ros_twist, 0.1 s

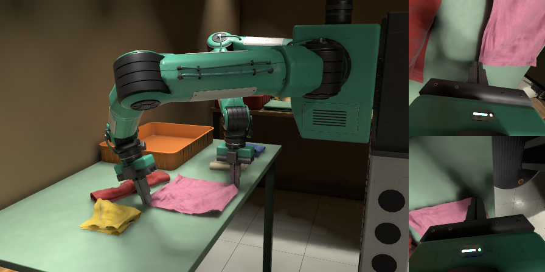R 328 48 19, -1 1 -100, -100 0 1, 2. L 524 270 23, -33 0 -94, -94 0 33, 2. Base. Camera -22 1191 489, 36 -90 -26, -93 -37 -1

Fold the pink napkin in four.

right_twist: {linear: {x: -0.023, y: -0.025, z: 0.005}, angular: {x: 0.00, y: 0.00, z: 0.00}}
right_gripper: {position: 0.003}
left_twist: {linear: {x: 0.000, y: 0.000, z: 0.000}, angular: {x: 0.00, y: 0.00, z: 0.00}}
left_gripper: {position: 0.003}
cmd_vel: {linear: {x: 0.000, y: 0.000}, angular: {z: 0.00}}
